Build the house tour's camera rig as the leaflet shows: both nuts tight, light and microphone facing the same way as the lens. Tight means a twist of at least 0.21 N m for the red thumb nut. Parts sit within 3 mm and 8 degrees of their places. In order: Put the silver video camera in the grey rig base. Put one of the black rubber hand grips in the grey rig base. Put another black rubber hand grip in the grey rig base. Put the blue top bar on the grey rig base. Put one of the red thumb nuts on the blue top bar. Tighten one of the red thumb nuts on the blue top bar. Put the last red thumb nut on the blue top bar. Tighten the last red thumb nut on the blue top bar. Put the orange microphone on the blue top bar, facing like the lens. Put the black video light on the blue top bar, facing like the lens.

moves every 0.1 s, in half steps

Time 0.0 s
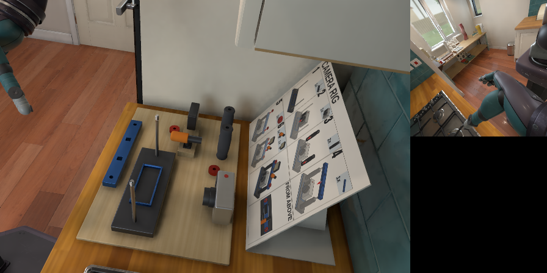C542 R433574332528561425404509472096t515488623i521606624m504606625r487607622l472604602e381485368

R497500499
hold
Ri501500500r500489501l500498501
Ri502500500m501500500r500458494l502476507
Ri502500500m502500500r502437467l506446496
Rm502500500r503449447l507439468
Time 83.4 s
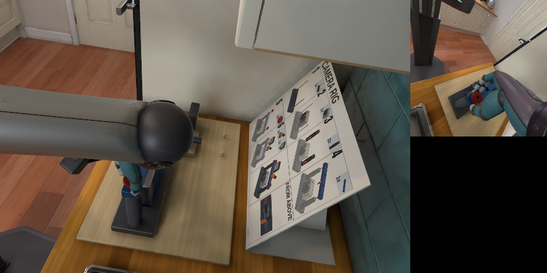C542 R478620346500600501456500590037t515521624i524573625m506573626r490540566l478539560e410548303

hold
Rt500504500i500495500m500494500
hold
Rt500504500i500495500m500494500
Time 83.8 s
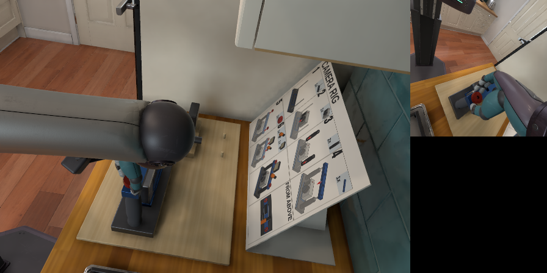C542 R478620347500600500455500590030t515523624i524569625m506569626r490540566l478539560e410548303

Rt500503500i500495500m500495499
Rt500503500m500497500
Rt500503500m500499500
Rt500502500m500498500
Rt501509498i499496499m500495498r500500498l500500498
Rt501516495i499492497m500491496r500500497l501500497
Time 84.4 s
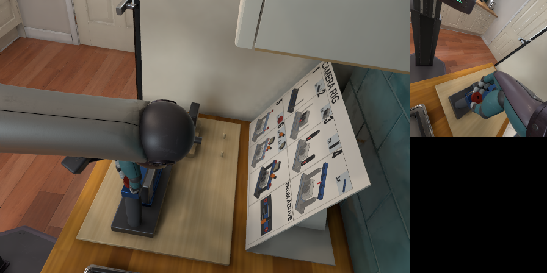C542 R478620347500600500455500590023t515526624i524564625m506565626r490540566l478539559e410548304

Rt502519494i499491497m499490495
Rt501519495i499490498m499489496r500500497l501501497
R498498501t501518495i499491498r500500497
Rl501501498
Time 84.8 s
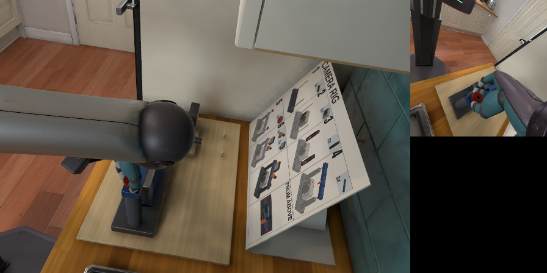C542 R477620346500600500455500590020t515528624i524562625m506564625r490540562l479540555e410548303

Rt501513496i499494498m500492497r500500497l500500498
Rt500510498i499496499m500493498l500500498
Rt500509498m500494498r500501497l500500498
Ri499496499l500501498
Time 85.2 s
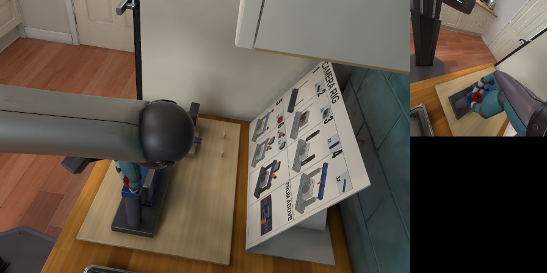C542 R478620347500600500455500590022t515527624i524563625m506565626r490541558l479540553e410548304

R498500501500516500500t500509498i499497499m500495498r500501498
R498500501500556500500t500508498l500501499e456490472
R498500501500596500500r499501499l500501499
R499498498500624500500t500509498i499496499
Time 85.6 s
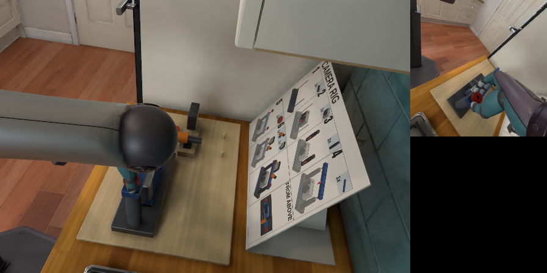C542 R478620347499600500475500597022t515527624i524563625m506565625r490542557l478541551e406547301

R499498498500634500500t500513497i499494498m500493497r499501499
R499498498500634500500t501517495i499492497m500491496r500501499
R499498498501630497500
R499498498501626497500m499490496
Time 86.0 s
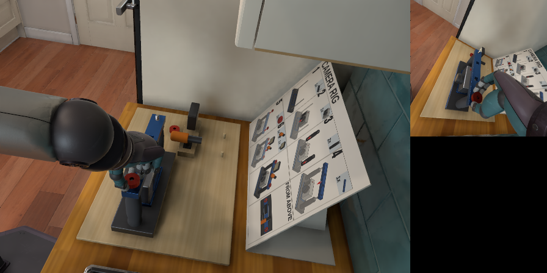C542 R478620347499600500549501587021t515528624i524563625m507565625r490543556l478542551e392535298

R496498498501622497500t501518495i498492498
R496500498499618498500m499489496
R496500498499614498500
R496500498499606498500i499491497
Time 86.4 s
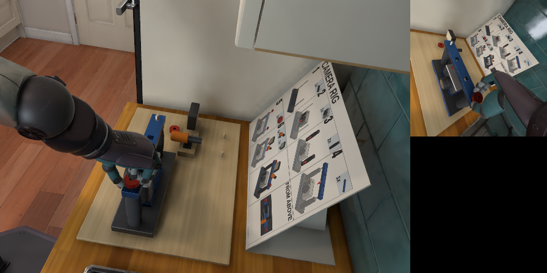C542 R478620347498600500587501549020t515528624i523563625m506565625r490543556l478542551e390513312

R495498496499598498500t501516495i499492497m500490496
R495498496499588498500
R497496495499580498500
R497496495499572498500t502517495i499491498m500488496
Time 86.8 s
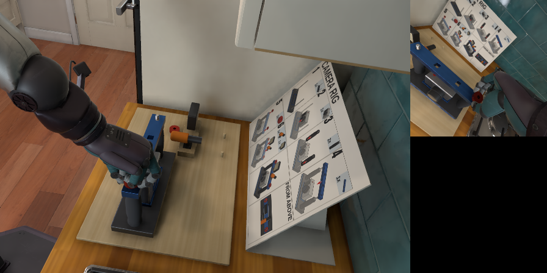C542 R478621347499600501600501497020t514529624i524563625m506565625r490543556l478542551e398498341

R495496496497568499500
R495498496497564499500
R495498496498564501500
R495498496498564501500t502515496i498491497m499489496
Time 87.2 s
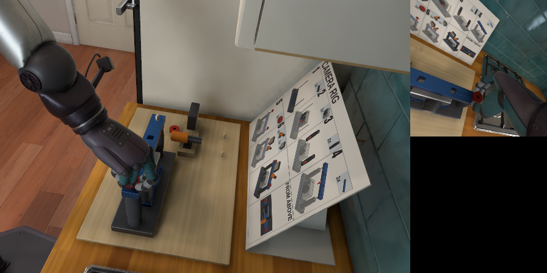C542 R478620347500600501593501464020t515529624i525563625m507565625r490543556l478542551e404495367

R493498497498568501500t501514496i498492497
R493498497498574501500m499490496
R493498497497580502500t500513497
R494498499497588502500t500516495i498491497m500490496
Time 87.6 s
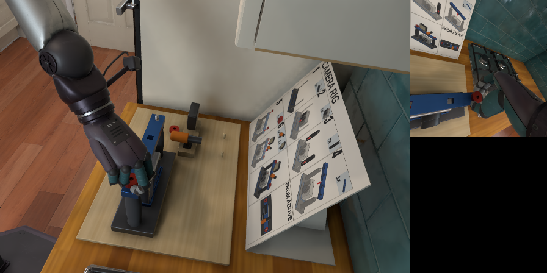C542 R478621347499600502572501431021t517528624i524564625m506564625r490543556l478542551e408502396

R494496499497594502500t499517495i498490497m500490496
R496496501497600499500
R496496501497606499500t499518494
R496496501498610501500
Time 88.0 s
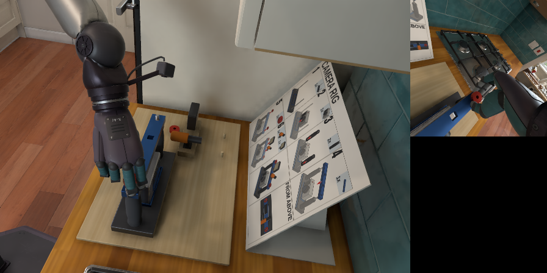C542 R478620346500600501528501404021t516528624i524563625m507564625r490543556l478542551e410525424

R496496501497616502500
R494496502498622504500
R494498502498628504500
R494498502499632503500
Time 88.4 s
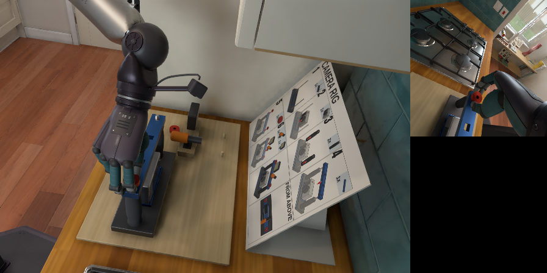C542 R478620346500600501474501404021t515528624i524563625m507564625r490543556l478542551e417544429

R494498502499628503500
R494496502499596503500
R494496502501558502500
hold
